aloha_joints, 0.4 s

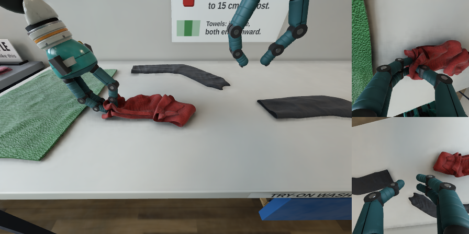R joints 89 54 -72 101 92 -88 -18, 461 -145 968, 0 0 -100, 13 99 0, 24, tips 0 -21 145, 12 20 146, -12 20 146. L joints 70 58 -71 92 -85 63 -47, 485 171 844, 0 -33 -94, 0 -94 33, 1, tips 0 15 145, 12 -3 147, -12 -4 146. Torso joints 483. Base. Head 0 40. Camera 193 -1 1048, 77 0 -64, 0 -100 0
[1.222, 1.018, -1.241, 1.601, -1.484, 1.108, -0.816, 0.01, 0.000, 0.015, 0.145, 0.012, -0.003, 0.147, -0.012, -0.004, 0.146, 1.552, 0.949, -1.258, 1.756, 1.614, -1.540, -0.309, 0.19, 0.000, -0.021, 0.145, 0.012, 0.020, 0.146, -0.012, 0.020, 0.146, 0.483, 0.000, 0.000, 0.000, -0.001, 0.700]

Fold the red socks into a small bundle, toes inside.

[1.237, 1.019, -1.243, 1.610, -1.487, 1.121, -0.798, 0.00, 0.000, -0.010, 0.133, 0.012, 0.016, 0.136, -0.012, 0.015, 0.136, 1.545, 0.961, -1.254, 1.758, 1.619, -1.537, -0.321, 0.19, 0.000, -0.021, 0.145, 0.012, 0.020, 0.146, -0.012, 0.021, 0.147, 0.483, 0.000, 0.000, 0.000, -0.001, 0.699]
